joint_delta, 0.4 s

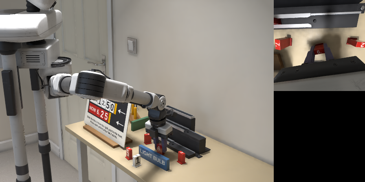R joints 63 106 -109 121 -85 56 4, 673 -17 29, 10 14 -99, 77 -64 -1, 29. Torso joints 673. Base. Camera 617 -1460 753, -3 95 -31, 100 3 0

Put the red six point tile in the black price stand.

R506516526499529515495471 B500500500
